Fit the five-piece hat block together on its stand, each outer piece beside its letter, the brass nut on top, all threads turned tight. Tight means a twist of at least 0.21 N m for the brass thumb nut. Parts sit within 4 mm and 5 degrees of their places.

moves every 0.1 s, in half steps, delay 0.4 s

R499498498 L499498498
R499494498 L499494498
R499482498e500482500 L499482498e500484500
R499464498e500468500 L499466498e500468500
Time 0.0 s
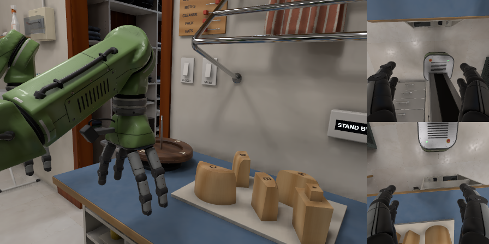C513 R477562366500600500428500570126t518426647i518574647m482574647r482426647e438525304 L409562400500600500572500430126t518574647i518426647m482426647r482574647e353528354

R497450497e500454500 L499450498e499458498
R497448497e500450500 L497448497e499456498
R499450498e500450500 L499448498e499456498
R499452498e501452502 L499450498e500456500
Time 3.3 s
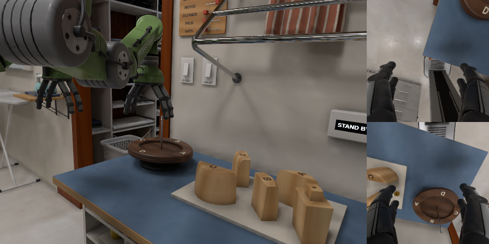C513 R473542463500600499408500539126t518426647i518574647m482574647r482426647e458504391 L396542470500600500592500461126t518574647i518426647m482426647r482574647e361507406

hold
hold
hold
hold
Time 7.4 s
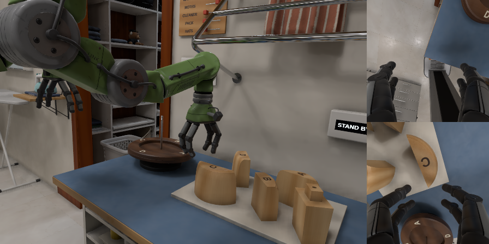C513 R520567441500600500421500438066t518458647i518541647m482541647r482459647e467513386 L396541470500600500592500461126t518574647i518426647m482426647r482574647e362507407

R505502470498484499500
R503506481500488500500
R502508487500492500500
R501508491
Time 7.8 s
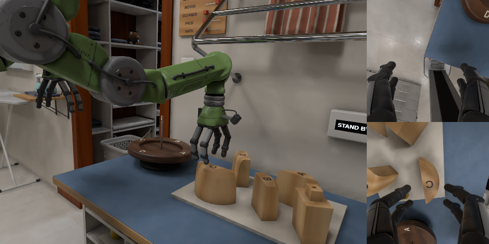C513 R524568432500600500434500424067t518458647i518541647m482541647r482459647e466512382 L396541470500600500592500461126t518574647i518426647m482426647r482574647e362507407

hold
R498502499
hold
hold
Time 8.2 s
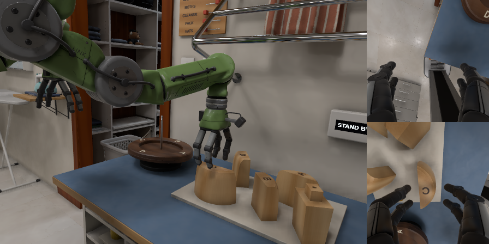C513 R525569430500600500438500421067t518458647i518541647m482541647r482459647e465512381 L396541470500600500592500461126t518574647i518426647m482426647r482574647e362507407

hold
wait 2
R498498496
hold
hold
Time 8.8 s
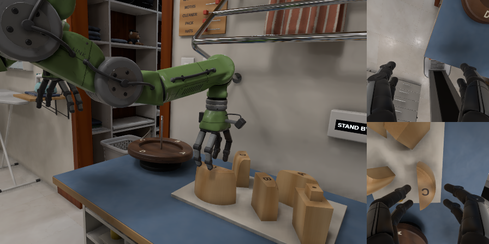C513 R525569430500600500438500421067t518458647i518541647m482541647r482459647e465512381 L396541470500600500592500461126t518574647i518426647m482426647r482574647e362507407

R498498499
hold
Rt500503500i500497500m500497500r500503500
R498504499t500505500i500495500m500495500r500505500
R497514501
R499528502t500505500i500495500m500495500r500505500
R499536502t500505500i500495500m500495500r500505500
R498538499t500505500i500495500m500495500r500505500
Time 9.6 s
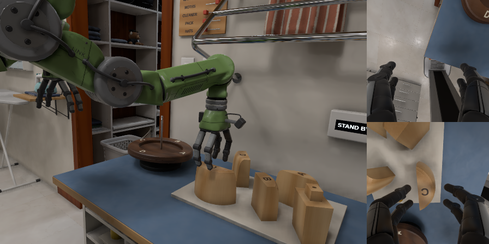C513 R525570430500600500438500422063t518461647i518539647m482539647r482461647e465512381 L396541470500600500592500461126t518574647i518426647m482426647r482574647e362507407

R498532499t500505500i500495500m500495500r500505500
R498522499t500505500i500494500m500494500r500506500
R498514499t500506500i500494500m500494500r500506500
R498508499t500502500i500494500m500494500r500506500
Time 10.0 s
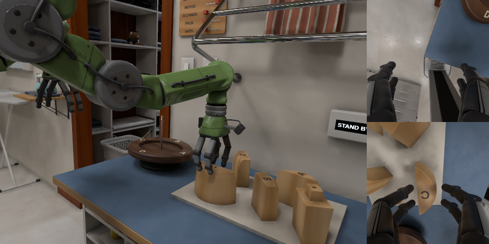C513 R524576430500600500438500422053t518466647i518535647m482535647r482465647e465515381 L396541470500600500592500461126t518574647i518426647m482426647r482574647e362507407

Rt500500499i500494500m500494500r500501500
Ri500494499m500499499
Rt500502499i500498499m500497499r500504499
Rt500515496i500483494m500482494r500521493
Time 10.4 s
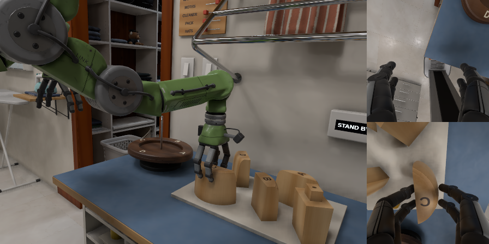C513 R525580431500600500438500422040t518471647i518527647m482528647r482471647e465516381 L396541470500600500592500461126t518574647i518426647m482426647r482574647e362507407

Rt500526492i500469486m500467486r500537485
Rt500533487i500458478m500457478r500546477
Rt500531487r500544478
R498498496m500457478
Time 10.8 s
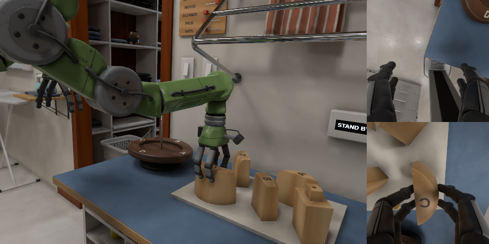C513 R524581431500600500438500422037t518471646i518525646m482526647r482471647e465517381 L396541470500600500592500461126t518574647i518426647m482426647r482574647e362507407

hold
R497496498
R497484501500502500500
R494468506500504500500
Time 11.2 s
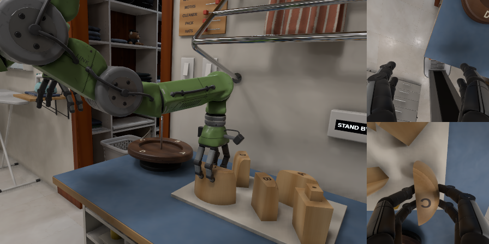C513 R525581430500600500438500421034t518474646i518524646m482525646r482474646e465517381 L396541470500600500592500461126t518574647i518426647m482426647r482574647e362507407

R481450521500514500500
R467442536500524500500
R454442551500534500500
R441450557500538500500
